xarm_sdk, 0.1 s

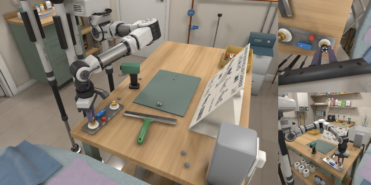R 474 -429 66, 0 0 -100, 40 -92 0, 21. Base. Camera 964 -861 628, -41 70 -58, 88 48 -3
arm.set_servo_cartesian([473.6, -429.1, 66.4, 179.9, -0.2, 23.7])
arm.set_gripper_position(162)
base.move(0.0, 0.0, 0.0)

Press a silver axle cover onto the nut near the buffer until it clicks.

arm.set_servo_cartesian([473.6, -429.1, 62.4, 179.9, -0.2, 23.7])
arm.set_gripper_position(2)
base.move(0.1, -0.1, 0.0)
